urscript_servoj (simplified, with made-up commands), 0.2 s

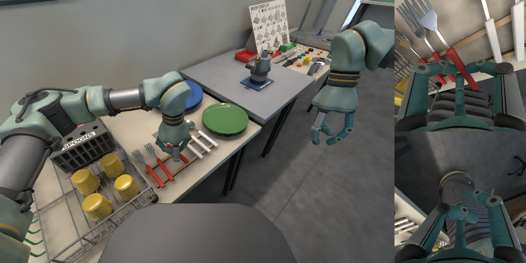R joints 112 55 -110 94 -113 131 -10, 426 -358 913, -34 0 -94, -94 0 34, 29, tips 0 25 111, 18 10 147, -18 11 146. L joints 85 23 -85 106 -133 122 -6, 444 75 811, -6 7 -100, 68 -72 -9, 14, tips 0 19 132, 12 -7 132, -10 -7 132. Torso joints 235. Base. Head 0 46. Camera 107 -2 1272, 69 0 -72, 0 -100 0
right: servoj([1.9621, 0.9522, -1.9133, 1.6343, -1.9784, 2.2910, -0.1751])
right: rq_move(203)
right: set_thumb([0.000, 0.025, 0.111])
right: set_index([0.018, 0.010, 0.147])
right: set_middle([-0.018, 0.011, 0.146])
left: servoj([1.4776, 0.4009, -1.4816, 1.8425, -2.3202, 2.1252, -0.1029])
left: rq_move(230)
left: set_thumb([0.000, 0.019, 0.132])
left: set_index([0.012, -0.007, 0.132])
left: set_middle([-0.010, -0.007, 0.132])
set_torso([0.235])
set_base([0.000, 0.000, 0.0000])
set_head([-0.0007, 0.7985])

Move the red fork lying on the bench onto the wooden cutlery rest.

right: set_thumb([0.000, 0.025, 0.110])
right: set_index([0.018, 0.011, 0.146])
right: set_middle([-0.018, 0.010, 0.146])
left: servoj([1.4391, 0.4039, -1.4985, 1.8388, -2.3441, 2.0922, -0.0926])
left: rq_move(255)
left: set_thumb([0.000, 0.015, 0.130])
left: set_index([0.012, -0.004, 0.132])
left: set_middle([-0.009, -0.003, 0.131])
set_base([0.000, 0.000, -0.0001])
